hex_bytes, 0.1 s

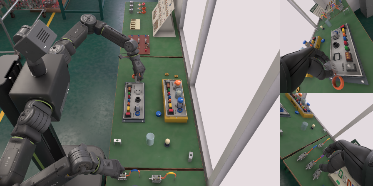R -102 899 398, 0 100 0, 97 0 24, 28, tips 12 19 104, 20 59 106, 5 60 105, -8 34 55, -18 33 50. L -8 1010 1062, 0 100 1, -52 -1 86, 23, tips 12 -20 104, 20 -55 106, 4 -57 105, -9 -36 47, -18 -35 43. Base. Camera 1090, 0 74 68, 100 -1 0

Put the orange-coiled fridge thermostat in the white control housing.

800800800800800800A5080080080080080080080080080080080080080080080083374283C804802975E58800800800800800800800800800800800800800800800800800800
